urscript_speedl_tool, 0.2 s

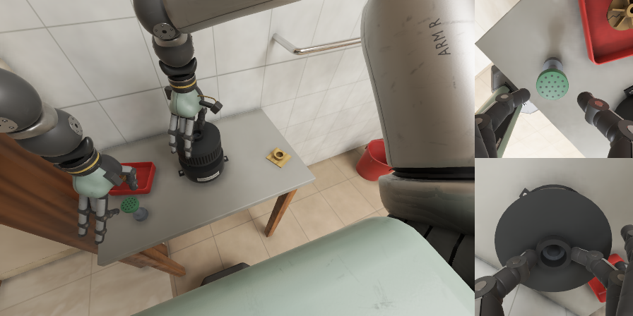R -121 383 387, 0 100 -1, -38 -1 -92, 34, tips 0 -27 144, 23 79 145, 0 25 146, -23 79 145. L -290 438 206, 1 100 -1, 31 0 95, 53, tips 0 36 145, 23 -101 130, 0 -35 146, -23 -102 130. Base. Camera 557, 0 79 61, 100 0 0

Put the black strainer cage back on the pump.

speedl(in_tool([0.005, 0.001, 0.006, 0.00, 0.00, 0.00]), a=5) # right
rq_move(216) # right
set_thumb([0.000, 0.000, 0.000]) # right
set_index([0.000, 0.000, 0.000]) # right
set_middle([0.000, 0.000, 0.000]) # right
set_ring([0.000, 0.000, 0.000]) # right
speedl(in_tool([0.000, 0.000, 0.000, 0.00, 0.00, 0.00]), a=5) # left
rq_move(146) # left
set_thumb([0.000, 0.000, 0.000]) # left
set_index([0.000, 0.000, 0.000]) # left
set_middle([0.000, 0.000, 0.000]) # left
set_ring([0.000, 0.000, 0.000]) # left
set_base([0.000, 0.000, 0.00])
